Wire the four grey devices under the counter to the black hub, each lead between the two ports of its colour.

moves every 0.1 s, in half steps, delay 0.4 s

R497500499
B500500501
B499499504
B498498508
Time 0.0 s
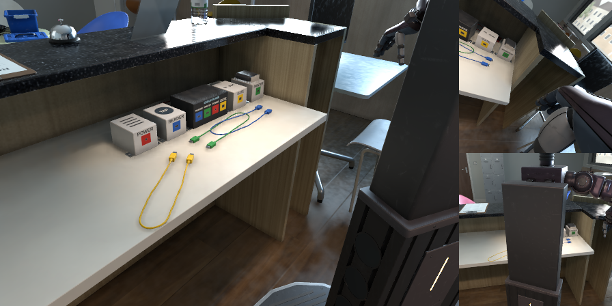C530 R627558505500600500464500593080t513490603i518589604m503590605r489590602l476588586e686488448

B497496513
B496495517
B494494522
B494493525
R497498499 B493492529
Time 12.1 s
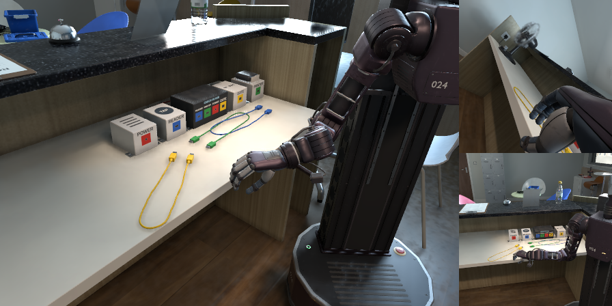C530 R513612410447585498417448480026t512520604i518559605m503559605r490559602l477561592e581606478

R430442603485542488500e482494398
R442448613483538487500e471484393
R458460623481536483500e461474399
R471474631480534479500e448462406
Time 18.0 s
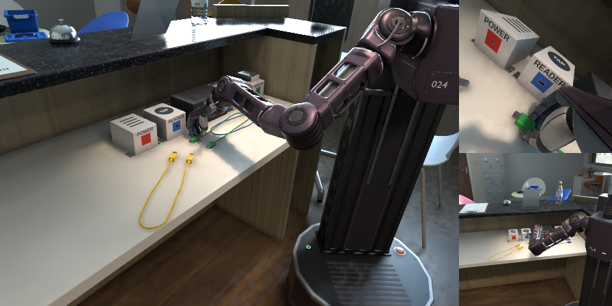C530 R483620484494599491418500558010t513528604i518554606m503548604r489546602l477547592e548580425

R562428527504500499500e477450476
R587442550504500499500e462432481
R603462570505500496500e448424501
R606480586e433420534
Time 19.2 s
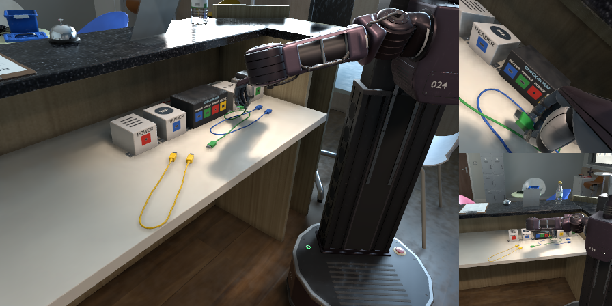C530 R522604514496600495418499558009t513529604i518554606m503548604r489546602l477547592e526549439

R572498581504556499500
R555498561504564501500
R539498546504566501500
R528498533504568501500
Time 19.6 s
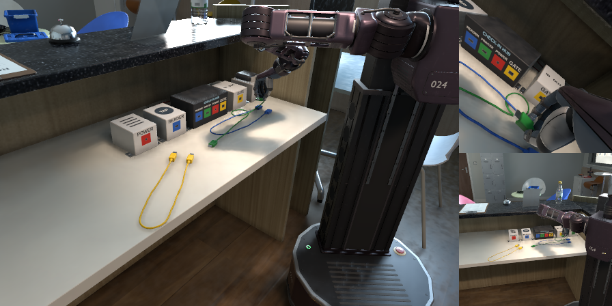C530 R540604535495600496426500567009t512529604i518554606m503548604r489546602l477547592e524535473

R521498523504568501500
R516496516504568501500
R513498512504566501500
R513498512504566501500
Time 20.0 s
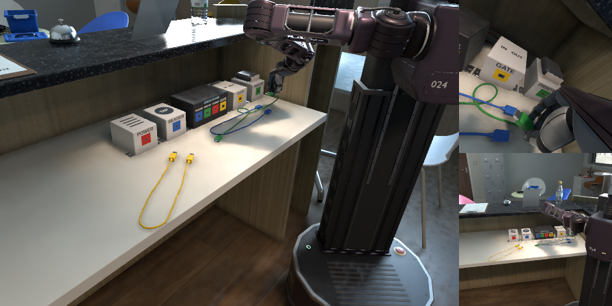C530 R550605547495600499460498592009t512529604i518554606m503548604r489546602l477547592e526532482

R513502512504566499500e496512470
R511502513504566499500e499510479
R509504514504564499500e501506491
R507504514504556499500e504500505
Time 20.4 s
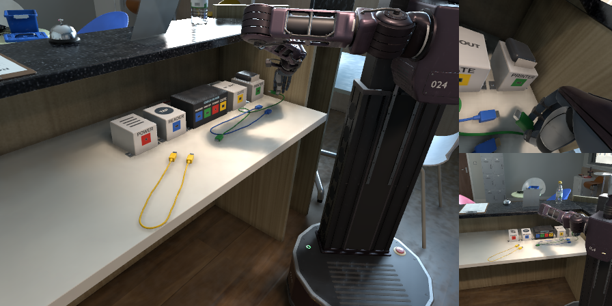C530 R553605550495600504506496600009t512529604i518554606m503548604r489546602l477547592e524534476

R503508516504548499500e505500513
R497514516504532499500
R490520514502516499500
R492514507502506499500
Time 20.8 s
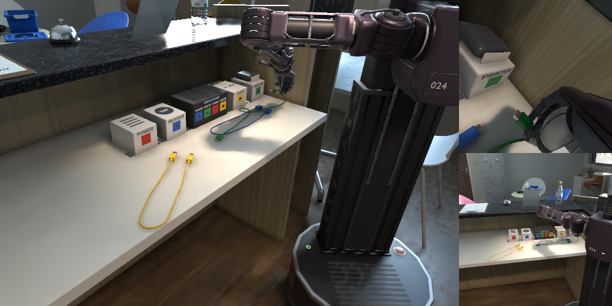C530 R555605553499600507547494588009t512529604i518554606m503548604r489546602l477547592e524536472

hold
hold
hold
hold
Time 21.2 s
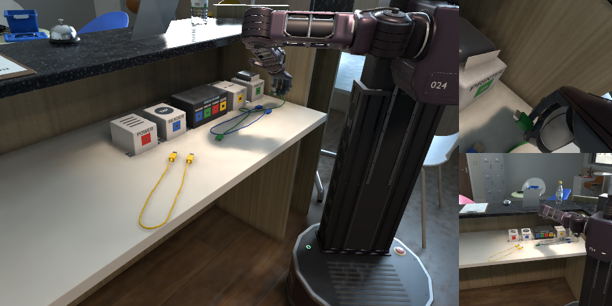C530 R554609557501600509563492577009t512529604i518554606m503548604r489546602l477547592e524536476

hold
hold
R505500496
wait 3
R510510499498500507500
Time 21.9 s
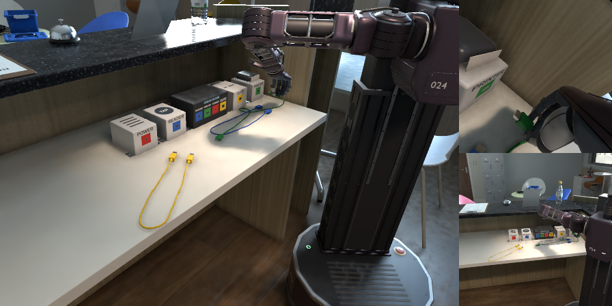C530 R554609557501600509563492577009t512529604i518554606m503548604r489546602l477547592e525536476

R517524500496500512500
R522532501494500515500
R519534500496498512500
R513532495
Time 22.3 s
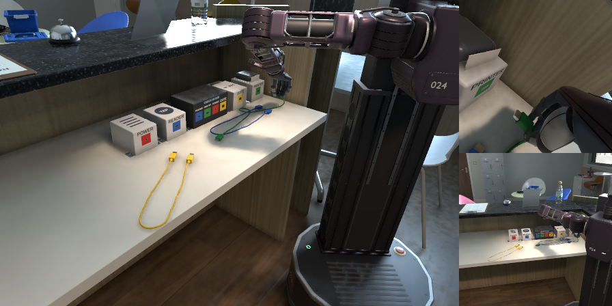C530 R554609557501600509563492577009t512529604i518554606m503548604r489546602l477547592e525536476

R507524495t502514495i499490497m500496499r500499500e505516509
R503514497t501505499i500497499m500499500e501512502
R501506497501500502500t500499500i500501500m500501500r500501500l500501500e502510499
R502500499t500497500i500503500m500504500r500504500l500504500
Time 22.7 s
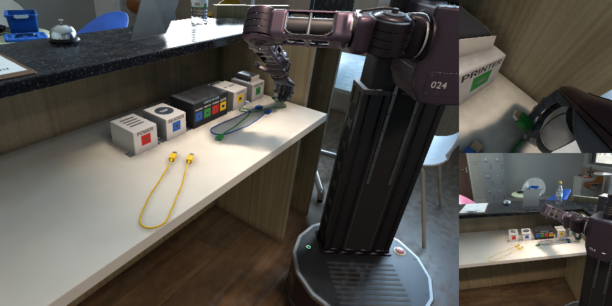C530 R557616557492600506563500578009t513529604i518554606m503547604r489546602l477547592e527536483

Rt499496500i500505500m500506501r500506500l500506500
Rt499493500i500506500m500511501r500513500l500512500
Rt500494500i500502499r500510500l499510500
Rr500507500l500507500
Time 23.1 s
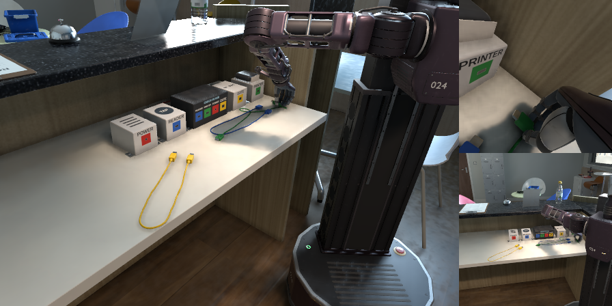C530 R557618557492599506563500578011t513528604i518555606m503547604r489545602l477547592e527538483

Rl500503500
hold
hold
R501502497
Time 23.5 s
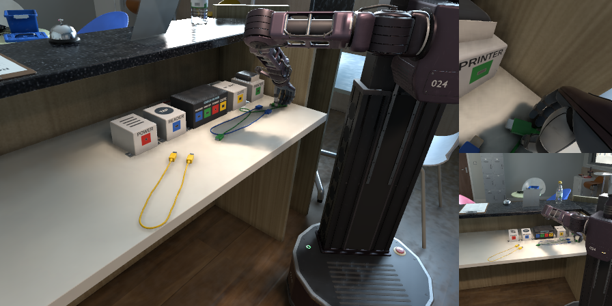C530 R557619557492599506563500578025t512521604i518560606m503557605r489557602l477558592e527538483

R502506499
R504508499
R504508499
R503506497
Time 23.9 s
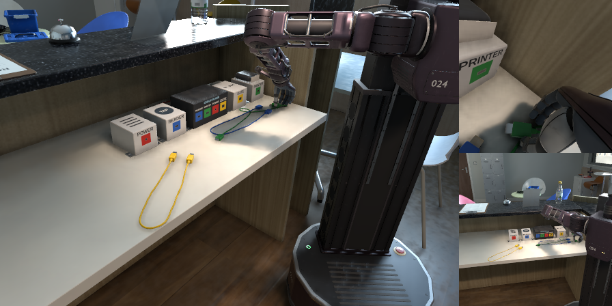C530 R557619557492599506563500578027t513520604i518559605m503559605r489559602l477561592e527538483

hold
Rt500506499i499498500m501499500r500496500l500496500
Rt501514497i499494499m501497499
Rt502521494i499491498m500495499
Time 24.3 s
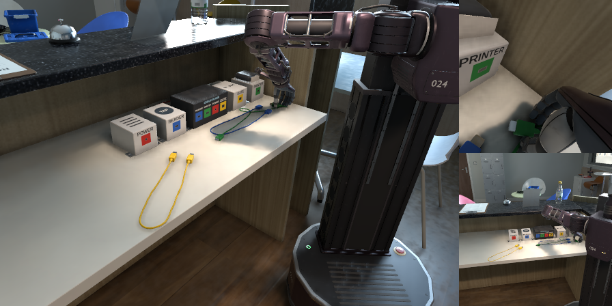C530 R557620557492599506563500578027t513520604i518559605m503559605r489559602l477561592e527538484

Rm500495499l500498500
Rt500507498i500496499r500498500l500498500
Rt499497501i500499500m500500501l500498500
R503500497498488501500t499492503i500501501m500501501r500497500l500498500
